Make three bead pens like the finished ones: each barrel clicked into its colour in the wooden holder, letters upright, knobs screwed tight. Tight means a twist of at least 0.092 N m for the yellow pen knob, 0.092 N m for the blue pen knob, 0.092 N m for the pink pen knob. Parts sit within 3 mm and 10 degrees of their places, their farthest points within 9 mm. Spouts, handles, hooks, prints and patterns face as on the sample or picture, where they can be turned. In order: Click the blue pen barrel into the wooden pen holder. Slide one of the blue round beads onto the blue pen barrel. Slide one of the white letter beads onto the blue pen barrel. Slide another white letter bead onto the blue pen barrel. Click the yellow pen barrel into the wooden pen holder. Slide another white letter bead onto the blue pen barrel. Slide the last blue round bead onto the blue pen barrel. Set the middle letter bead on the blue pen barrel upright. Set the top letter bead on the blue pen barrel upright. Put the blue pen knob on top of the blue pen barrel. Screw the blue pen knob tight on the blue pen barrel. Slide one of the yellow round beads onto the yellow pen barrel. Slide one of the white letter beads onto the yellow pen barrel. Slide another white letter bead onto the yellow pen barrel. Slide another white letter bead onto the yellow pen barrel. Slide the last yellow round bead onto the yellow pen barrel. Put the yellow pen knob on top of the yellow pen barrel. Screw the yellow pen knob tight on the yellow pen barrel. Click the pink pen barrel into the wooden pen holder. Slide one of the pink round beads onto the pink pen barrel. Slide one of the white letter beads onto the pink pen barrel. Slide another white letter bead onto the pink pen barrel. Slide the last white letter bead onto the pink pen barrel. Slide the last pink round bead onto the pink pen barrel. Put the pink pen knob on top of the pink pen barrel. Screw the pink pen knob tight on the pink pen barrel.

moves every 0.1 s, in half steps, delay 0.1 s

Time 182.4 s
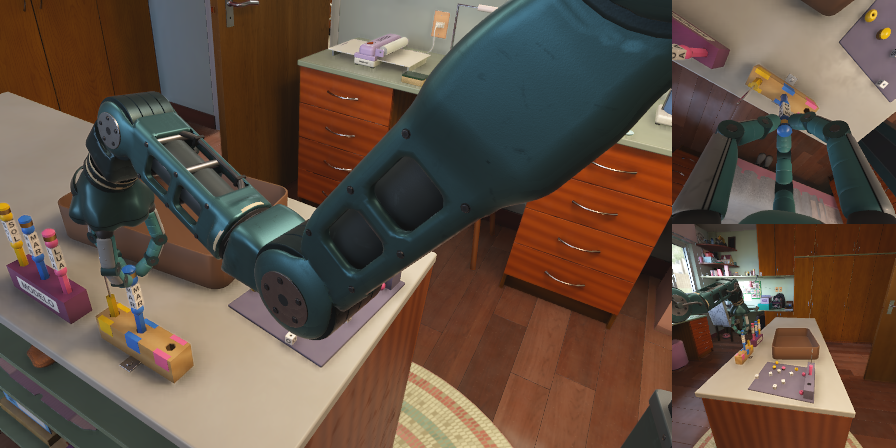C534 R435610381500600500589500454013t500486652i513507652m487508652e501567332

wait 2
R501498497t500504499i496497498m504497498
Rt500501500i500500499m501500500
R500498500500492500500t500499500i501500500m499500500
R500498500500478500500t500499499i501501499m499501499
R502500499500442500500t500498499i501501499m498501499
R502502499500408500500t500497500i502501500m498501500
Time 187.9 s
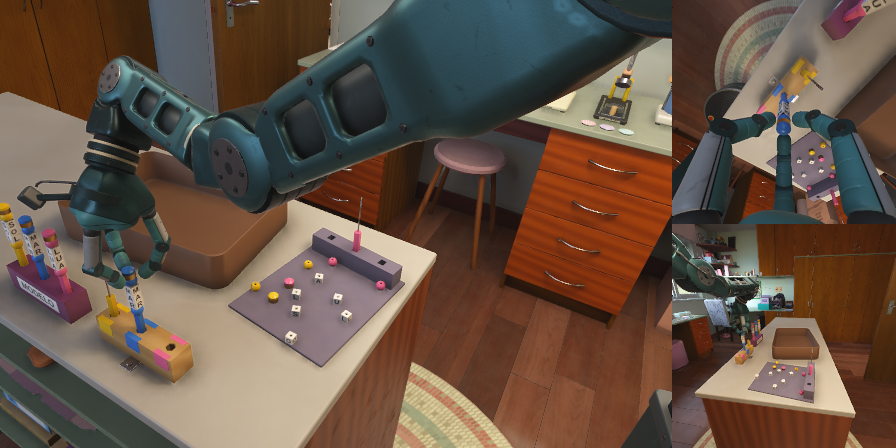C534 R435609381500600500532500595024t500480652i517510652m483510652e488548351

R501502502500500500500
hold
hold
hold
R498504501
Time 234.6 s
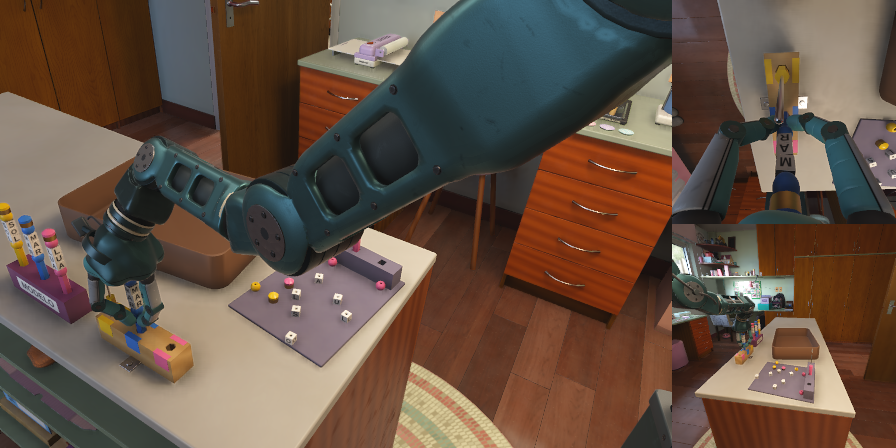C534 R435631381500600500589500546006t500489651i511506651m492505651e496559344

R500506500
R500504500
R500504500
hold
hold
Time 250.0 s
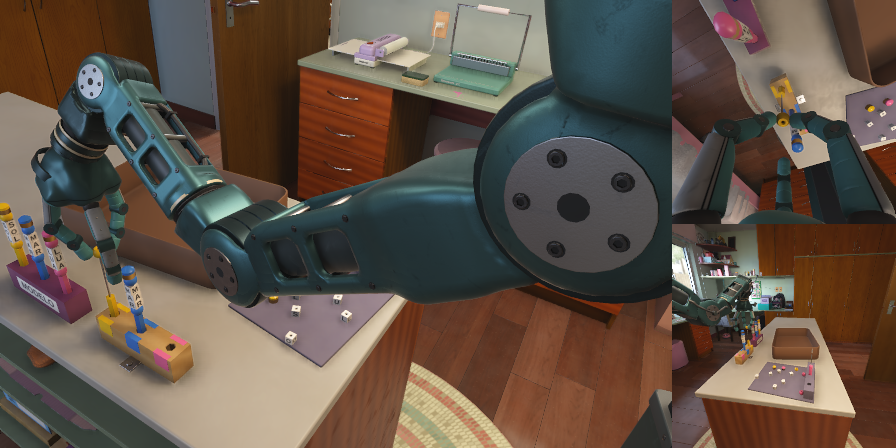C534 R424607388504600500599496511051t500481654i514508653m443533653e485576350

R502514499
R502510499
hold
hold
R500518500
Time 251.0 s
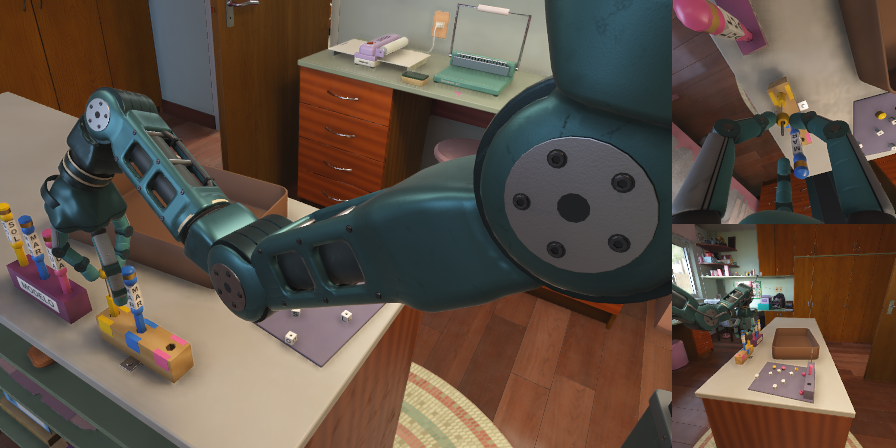C534 R424617388504600500599497511051t500481654i514508653m443533653e486579348

R500540500
R500536500
R500528500
R500520500
hold
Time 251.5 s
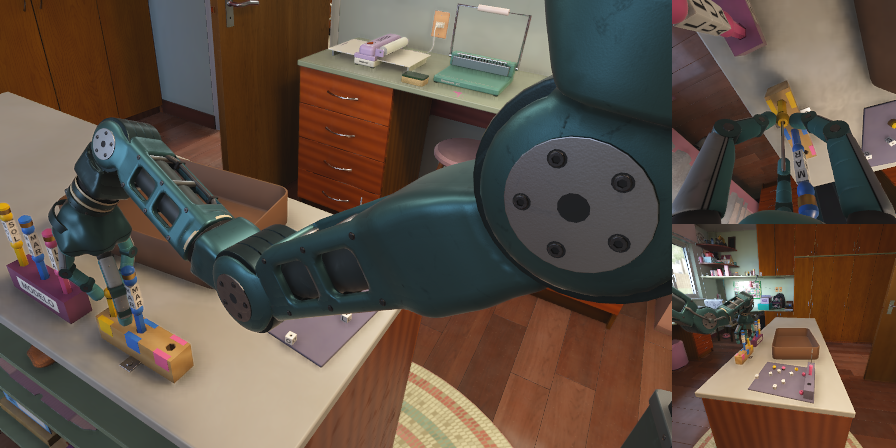C534 R424626388504600500599497511051t500481654i514508653m443533653e488581347

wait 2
Rt500499500i501501500m503498501
hold
Rt500499500
Rt500499500i501501500m503498501
Rt500499500m503498501
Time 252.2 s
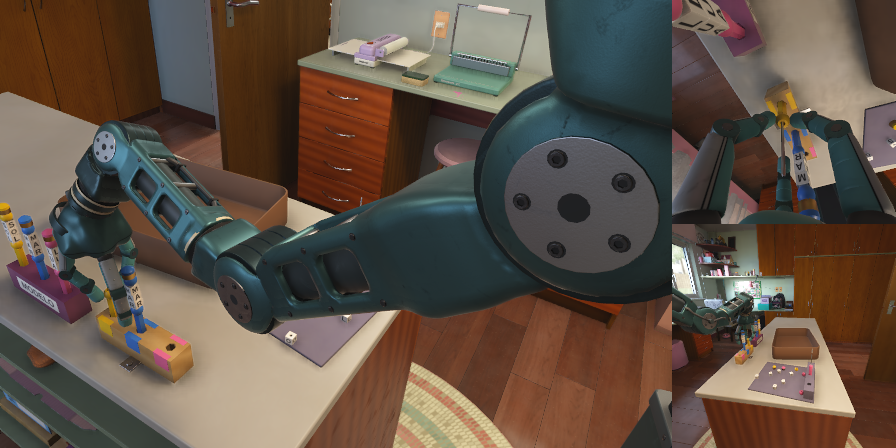C534 R424626388503600500599497511050t500479654i515509653m447531654e488581347

Rt500499500i501501500
Rt500499500m503498500
Ri501501500m503498500
Rt500499499m503498500
Ri501501500m503498500
Rt500499499m503498500
Ri501501500m503498500
R500498500t500499500i503501500m506496500
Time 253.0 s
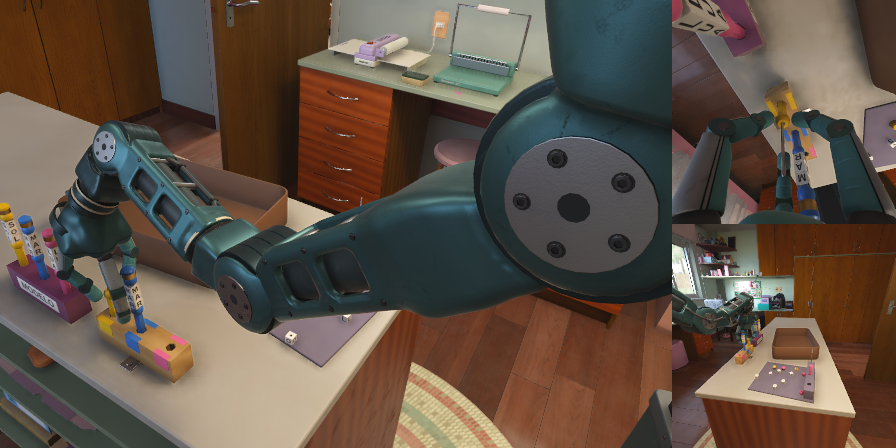C534 R424626388503600500599497511048t500477653i517510653m453527654e488581347

R500478500t500499500m506496500
R500454500i503502500m506497500
R498424501m505497500
R500410500m505497500
R503416501m505497500
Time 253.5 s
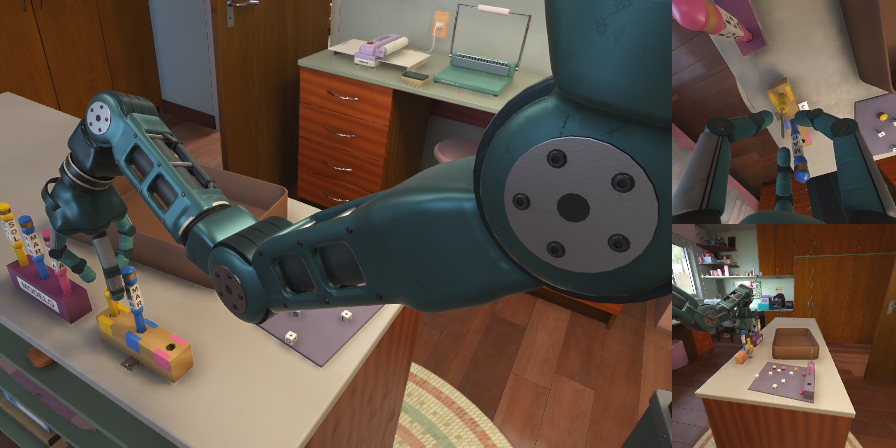C534 R424611388503600500599497511044t500476653i521512653m462522654e486578349

R513438502499502498500m505497500
R540464506500508500500m504497500
R569488511498514501500m504497500
R594508516498516501500m504497500
R605520518500518500500m504497500
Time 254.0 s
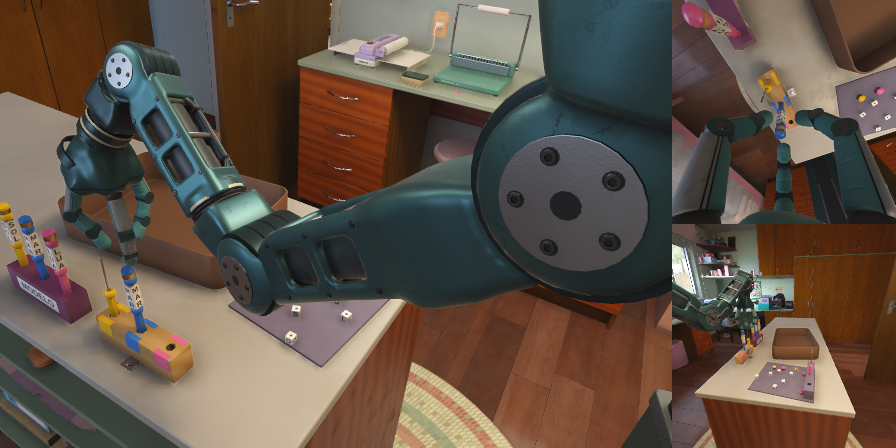C534 R437602390502600499600498503040t500476653i521512653m469518654e491581350

R607530517500520500500m504497500
R604534516500520500500m505497500
R602538517500518500500m505497499
R604542516500518500500m505497499
R604542516500518500500m505497499
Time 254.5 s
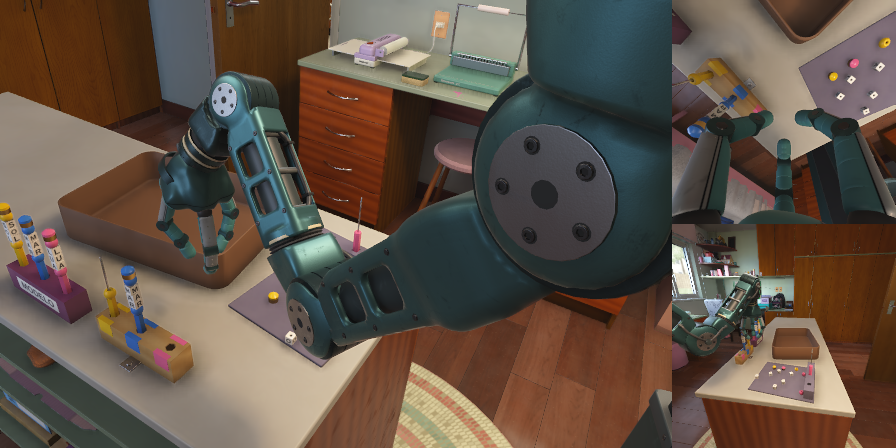C534 R465611394501600500599499485034t500476653i521512653m475514654e509594347

R602544517500518500500m504497499
R600546517500518500500m504498499
R599548518500518500500
R598550516500518500500m502499500
R598554516502516499500
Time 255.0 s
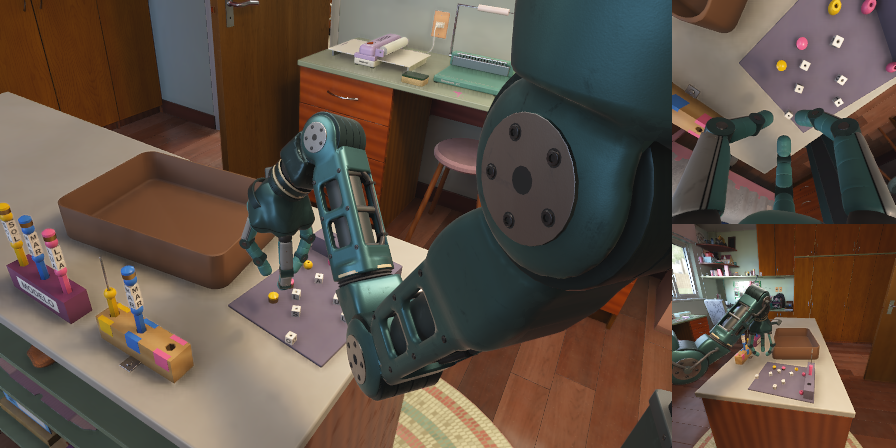C534 R492623398500600499595500469030t500476653i521512653m480511653e525601340

R595558515502516499500
R589558515500516500500
R571556512499514498500
R551550508501510497500
R529536505
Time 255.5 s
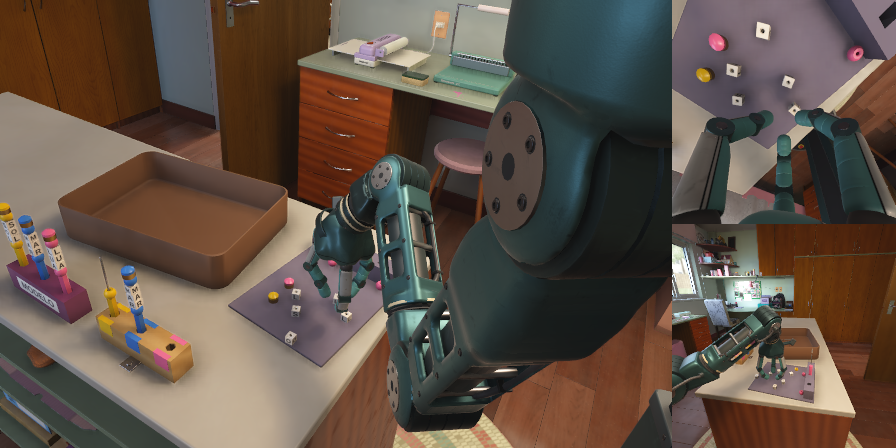C534 R511636401500600499591500458030t500476653i521512653m481511653e532604334

R511522501
R502510499500500500500
R500504500
hold
hold
hold
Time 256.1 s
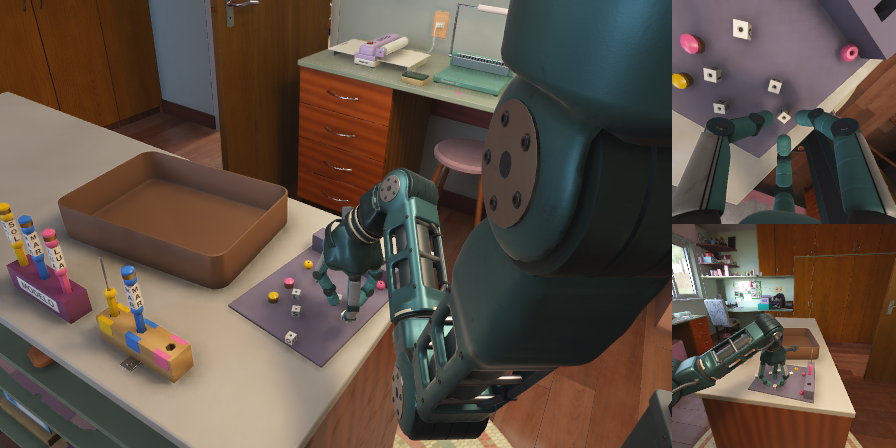C534 R514639402500600500590500457030t500476653i521512653m481511653e534605332

R500512500t500502499i497499499m502499499
R500524500t500505498i493496497m507496497
R500528500t500501499i498499499m502499499
R500524500t500503499i496498498m504498498
R500518500t500503499i496498498m504498498
R500512500
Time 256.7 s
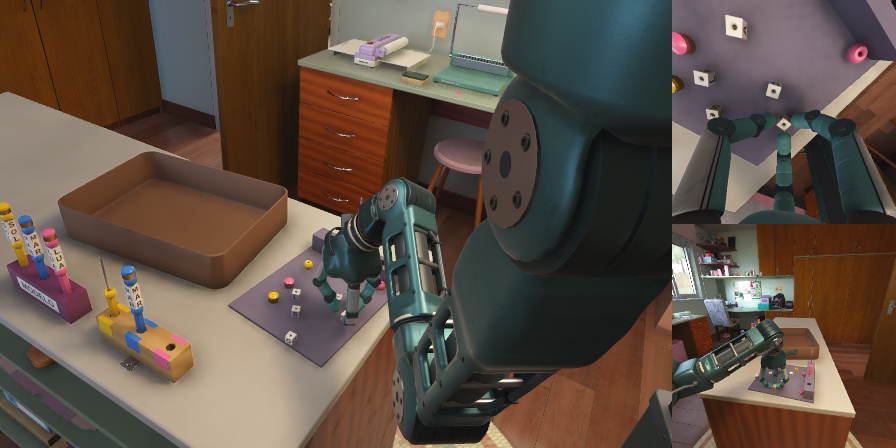C534 R514644402500600500590500457020t500480651i516509651m486508651e534606331

R500508500
Rt500501500i498499500
Rt500501500m502499500
hold
Rt500501500i498499500m502499500
Ri497498499m503498499
R500500500t500502500
R497480499
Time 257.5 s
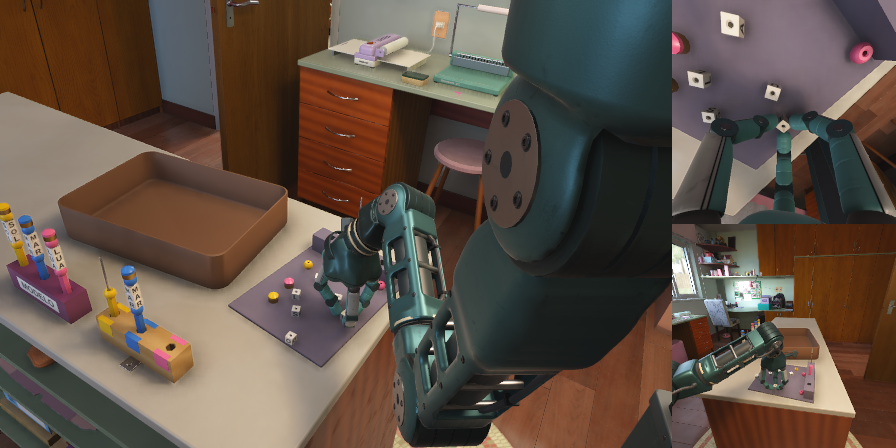C534 R514645402500600500590500457015t500483651i514508650m488507650e534606330

R491456499t500501500i498499500m502499500
R470432497500498500500i499500500m501499500
R447422492500496500500
R425426489500494500500i498499499m503498499
R413436486500494500500t500502500i497498499
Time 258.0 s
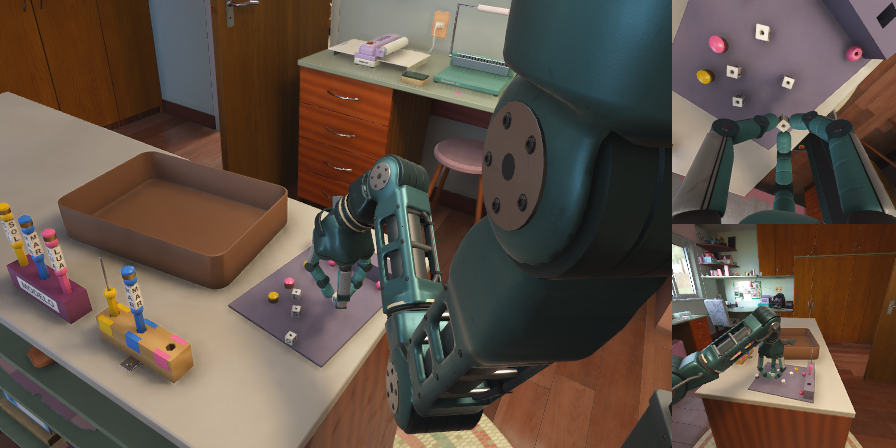C534 R506630400500600500591500458015t500483651i514508651m487507651e530604336

R405444487498494501500
R401450486498494501500
R398458485500492500500t500502499m504498498
R398462485500492500500
R398464485501494502500
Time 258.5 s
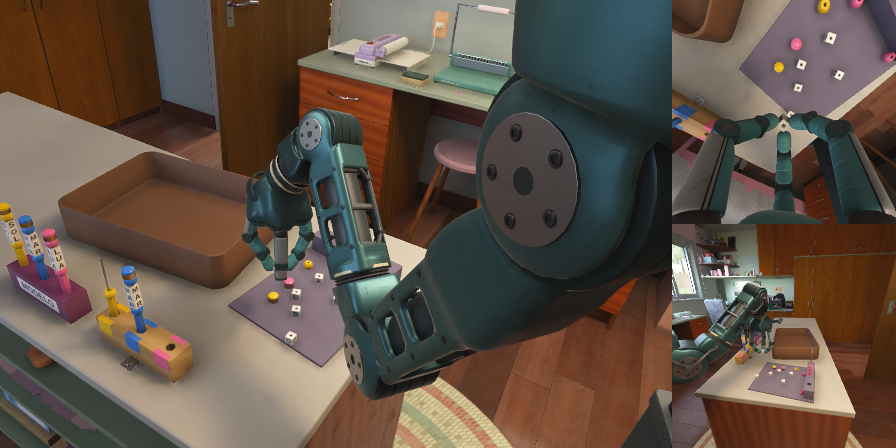C534 R481616397501600500593499464015t500483652i514508651m488507651e517598343

R396466484501494502500
R396470484500492500500
R394472484500492500500i496498498
R392474485501492502500
R394476484501492502500
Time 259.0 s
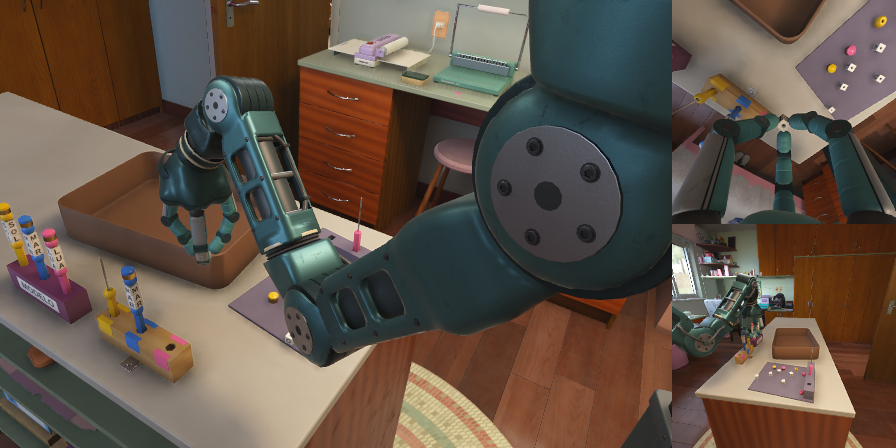C534 R453607393501600500595499470014t500483651i514508651m488507651e500589347

R394478484501492502500t500503499i496498498m505498498
R396482484501492502500
R411486485501494502500
R431492489501496502500
R458498495
